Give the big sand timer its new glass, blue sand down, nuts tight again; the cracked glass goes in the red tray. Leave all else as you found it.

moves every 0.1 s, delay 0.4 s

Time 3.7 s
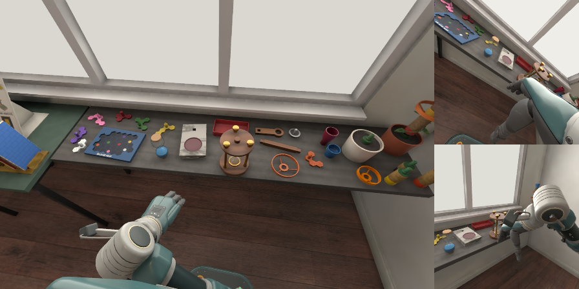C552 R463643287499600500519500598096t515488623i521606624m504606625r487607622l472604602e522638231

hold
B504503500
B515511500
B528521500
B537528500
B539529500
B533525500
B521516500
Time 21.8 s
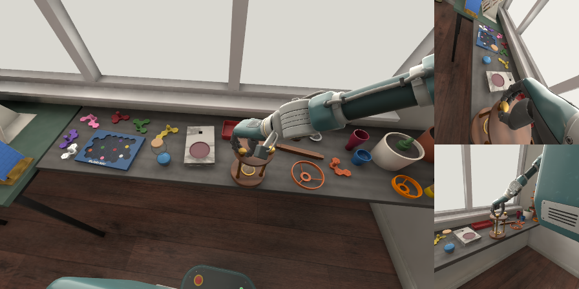C553 R522621331500600500425500566018t516529624i524562626m507562625r490543556l478541551e589514283

R501501501499505500500t500499500i500501500m500501500e511513499
R500501501499509499500i500501500
R500501500499519499500t500498500i500502500m500502500e529541496
R501501500500529500500t500498500i500502500m500502500e532555496
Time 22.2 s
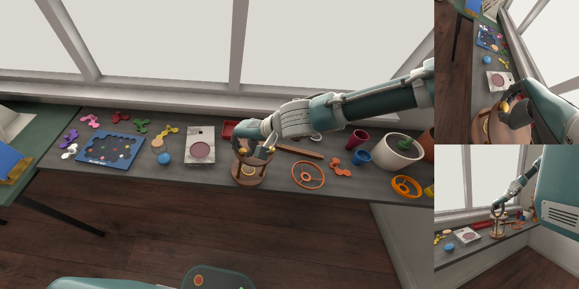C553 R522622331499600500426500567019t516529624i524563626m506562625r490543556l478541551e591516283

R503501500500539501500t500496500i500504500m500504500
R500500500500546500500t500498500i500503500
R498500500500548500500e479514524
R498500500500549500500i500503500m500502500r500498502l500499502
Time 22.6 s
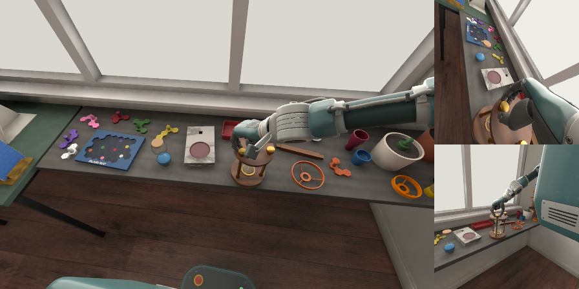C553 R522622331500600499446501584024t516526624i524566626m507565625r490543556l478541551e601531281

R499500499500549500500i499501500r500499504l501498505e464506529
R499500499500549499500r500499503
R499500499499548499500r500500502l500499503e463503524
R499500499499548500500r500500502l500500502e464504520
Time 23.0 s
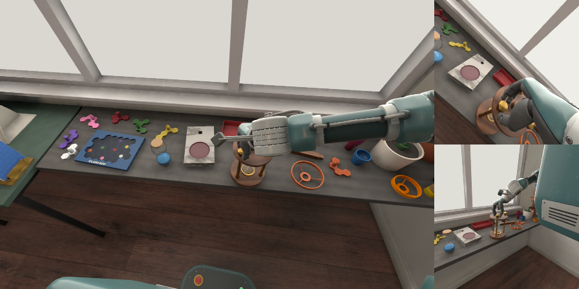C553 R522622332499600500504500600029t515524624i524568626m507568625r490543556l478541551e598539287

R499499500499549500500t500502500
R499499500499547500500r500500502e471501513
R499500499499538500500t501503500e476495509
R499499499499528499500r500499501
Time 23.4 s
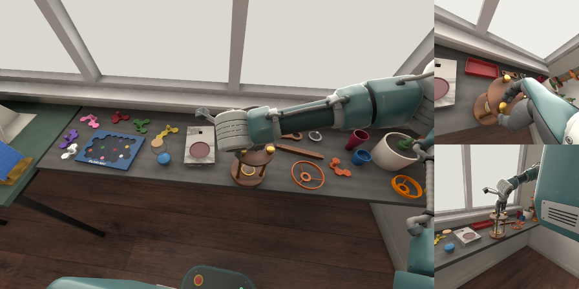C553 R523621332499600500576501566032t515523624i524569626m507569625r490541561l478539556e580542300

R499500499499515499500t502503500
Rt502504500
hold
R500500500500500500500t502503499
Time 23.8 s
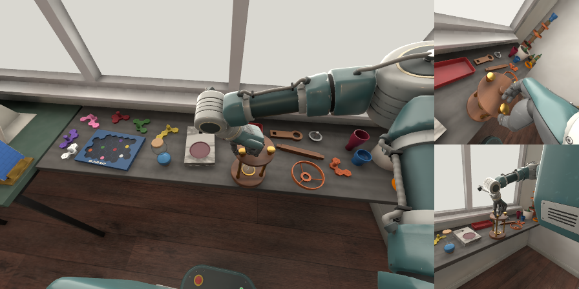C553 R523621332499600500599501514031t514523625i523569626m507569625r490541563l478539557e571543304

Rt501503500i500495500m500497500r500500503l501500503
R498500498500498500500t500502500i500493500m500495500
R496500497500495500500t500502500i500493500m500495500
R496500498500486500500i500493500m500495500
R498500499500476500500i500493500m500495500
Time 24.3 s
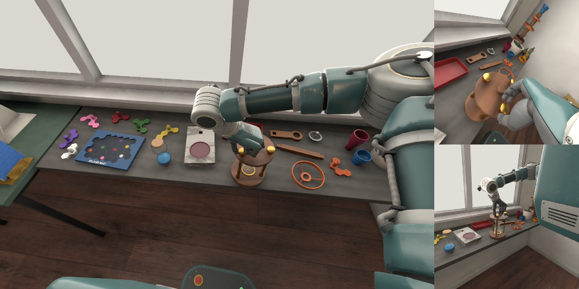C553 R523621332500600500600500510030t515524625i524568626m507568625r490540564l479539558e570543305

R499499499501465500500i500498499m500497500
R499499499501458500500t500506499i499496498m500499499l500500499
R498500499500455499500t500511497i499495497m499498498r500500498l500500498
R499500499500454499500t500514497i499493498m499496498r500500497l500500497
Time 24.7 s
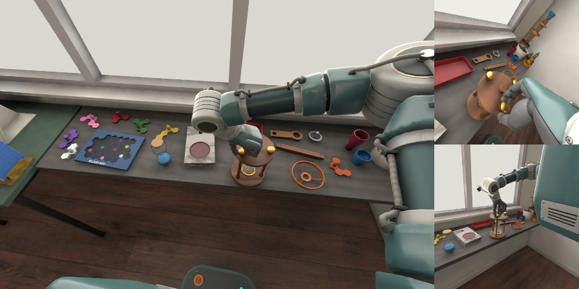C553 R522621331499600500595501530022t515525625i524561627m507562626r490540566l479539560e571542304

R499500499500454499500r500500497
R500500500500454500500i499492498r500500497l501501497
R500500500500454500500r500500497
R501500500501455500500r500500497l501501498
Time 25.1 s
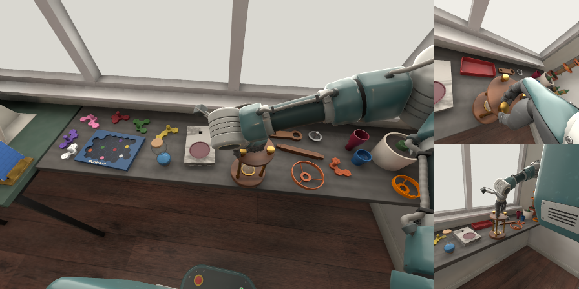C553 R522621331500600499564501577019t515527624i524561626m506561625r490540565l479539558e579539300

R501500500501455500500r500500497l500500498
R501501500500454500500
R501501500500454500500i498491497r500501497l500500498
R500500500499457501500
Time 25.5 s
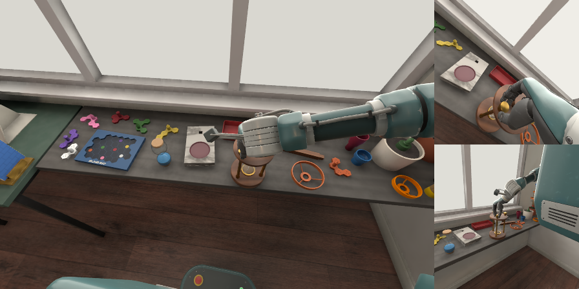C553 R522621331500600499491501600019t516527625i525561626m506561625r490540560l479540555e597538287

R501499507496473505500
R497499503486484509500t500509498m500494498r499501499l500501499
R495498495485474507500t499511497m500496498
R497500492494451503500
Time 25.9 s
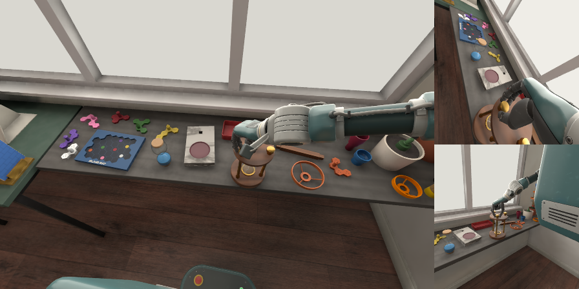C553 R521622331500600498430501571018t515529624i525561626m506562625r490541557l479541552e601529281

R501501496509432500500r500502499
R502503500517426502500
R501503502511435503500
R501502503504447501500
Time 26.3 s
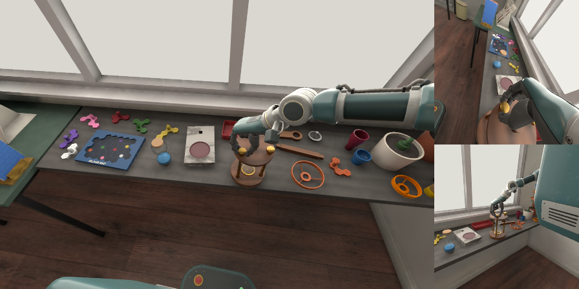C553 R521622330498599484407503535018t514528624i525560626m506561625r490542556l478542551e603543282

R500502503501453499500
R500502502500459499500
R500501502500467499500
R500501502501478499500
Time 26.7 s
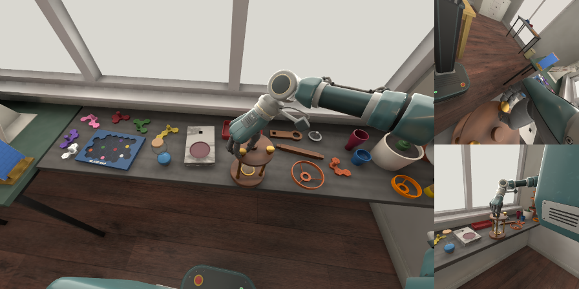C552 R522622331500600500417500444018t516529624i525562626m506562625r490543556l478542551e595556292

R500501502501490499500
hold
hold
R499502501500502499500t500507498i498492497e499494501
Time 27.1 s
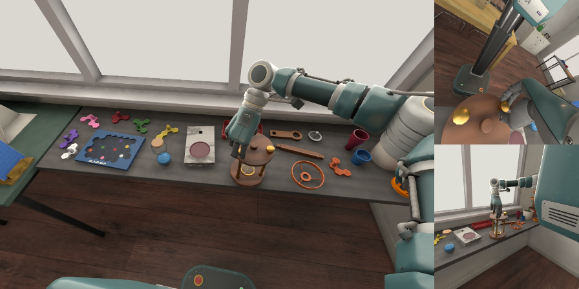C553 R522622331499600500454500411018t515529624i525562626m506562625r490543556l478542551e585558299

R499502500500503499500t500503499i499497499m500498499
R500501501501505499500t500499500i500501500m500501500
R500500502501509499500t500499500i500501500m500501500
R499500501500518499500t500498500i500501500m500501500
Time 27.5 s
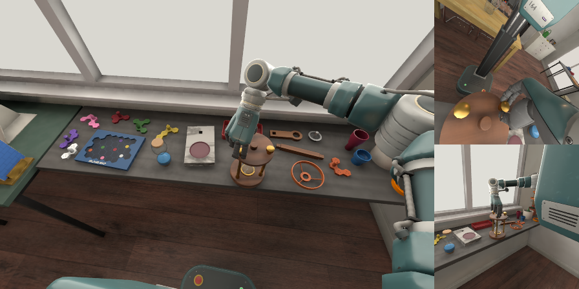C552 R522621331499600499456499410018t515529624i525562626m506563625r490543556l478542551e584556299

R499501500500529500500t500497500i500501500m500501500
R499500501500542500500t500495500i499504499m500504499r500499501l500500501
R500499501500551500500t500497500i499506499m500504499r500498504e534494474
R500499500500554500500i498505499m500503500r500499503l501498505
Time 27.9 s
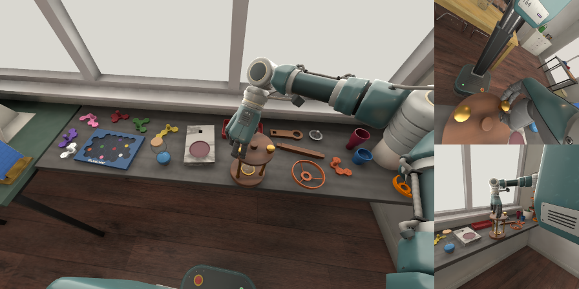C553 R522620331500600500443500418022t515528624i526565626m506566626r490543556l478542551e587555297

R499499499500553500500i498503499r500498506l500499504
R498499499500546501500i499499500m500500501r500499504l500499502e519479479
R499499500501539501500i500498500r500500504l500500502
R499499500501535500500r500500502
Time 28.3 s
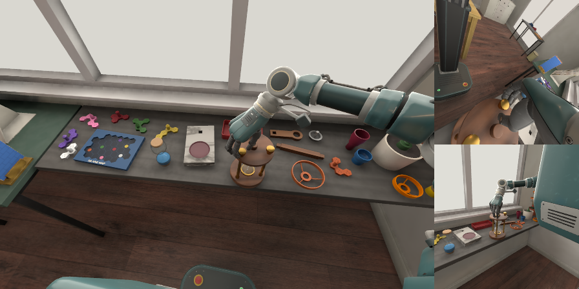C553 R522622331501600500403501474031t515524624i525571625m506570625r490542559l478541553e600554286

R499500499500532500500r500500502e498471496
R499500498500529501500i500499500r500500502l500500502e500480496
R498500498500527501500r500500502e504499496
R499500498499527500500
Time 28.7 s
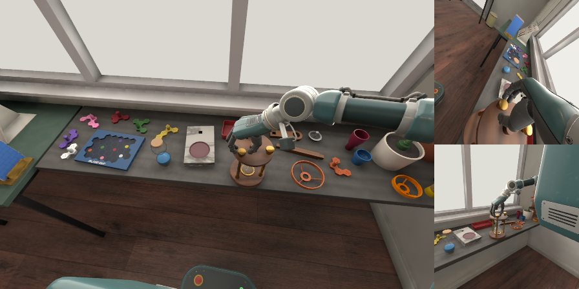C553 R522622331501600500406501535031t515524624i524570625m506570626r490541564l478540557e606544279

R500500499499532500500l501499501
R499500500500537500500
R498499500501540500500
R498499500500546500500
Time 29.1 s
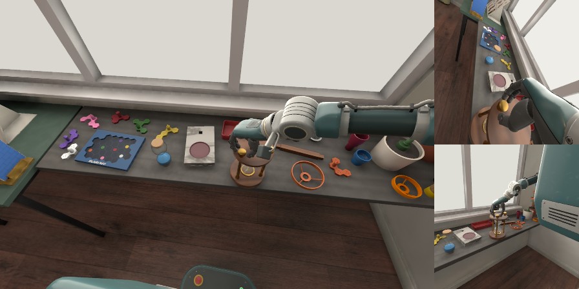C553 R522622331500600499429501570030t515524624i524569625m506570626r490541566l478540559e606541278

R498500500500552500500e471511530
R498500500500554500500
R498499499500554500500e458508533
R498500498500554500500
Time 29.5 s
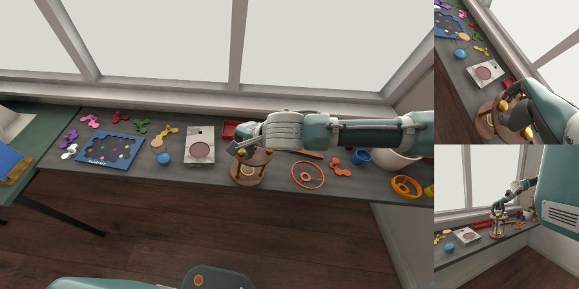C553 R522622331500600499482501598030t515524624i524569625m506570626r490541566l479539559e603548284

R498500498499554499500
R498500499498555499500t501502500
R498499499499552500500
R499499498500540500500
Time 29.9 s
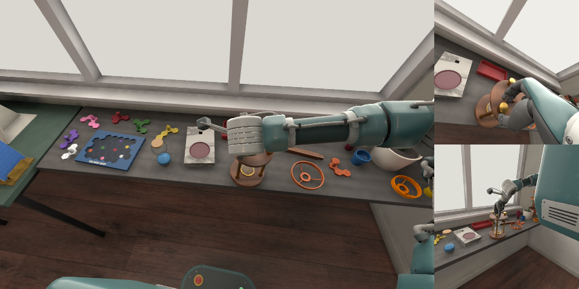C553 R522622331498600501558501581031t514523624i524569625m506570626r490541566l479539559e587554297

R499500498499527500500t501500500
R499499499499514499500
hold
R498499499500500500500
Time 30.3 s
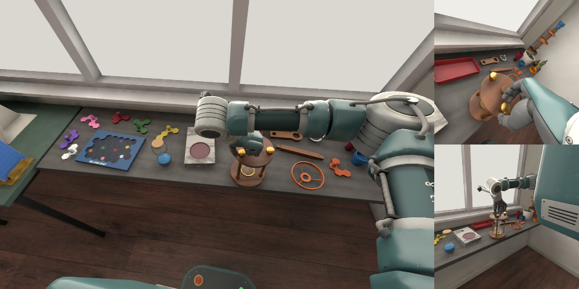C553 R522622331499600501598501522030t515525624i524569625m506570626r490541566l479539559e575561303

hold
hold
hold
hold
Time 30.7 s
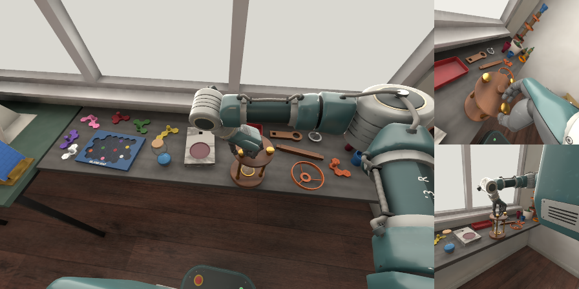C553 R522622331500600500600500510030t515524624i524569625m506570626r490541566l479539559e572559304

R499500499t500502500i500498500m501496499e501495500
R499500498500498500500t500504500i500496500m501494499
R498500498500494500500i500496500
R498500498500485500500t499499500i500496500m500495500
R499500499500475500500i500496500m500496500
R499499499501464500500i500496500m500501500
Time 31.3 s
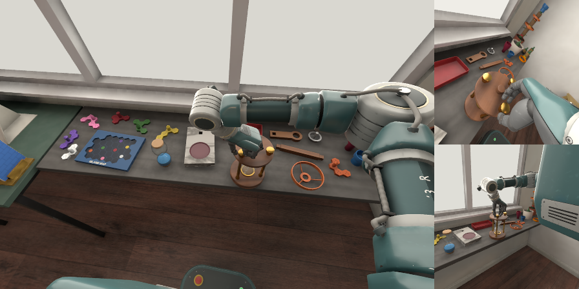C553 R522622331499600500599500511026t516526624i524567625m507566625r490541566l479539559e573557304

R499500500501457499500i500496500
R499500500500455499500i500498500
R499500499500455500500t500504499m499497499r500500499
R499500499500454500500t501509499i499497499m499494499r500500497l500501498
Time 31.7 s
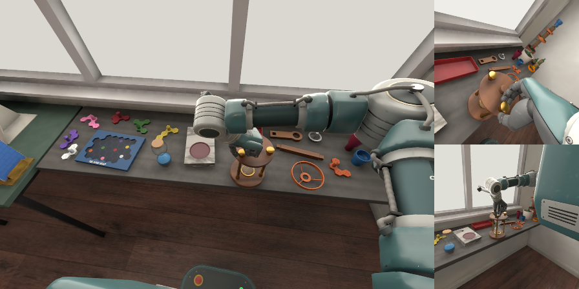C553 R522622331499600500589501545023t515525624i524562625m507563625r490541566l479539559e577554302

R500500499500454500500t501512497i499496498m500493498l501500497
R500500499500454500500t500510498i499495498r500500497l501500497
R500500500501454500500t499511497i499494498r500500497l501500498
R500500500501455500500t498510498m499495499r500500497l500500498
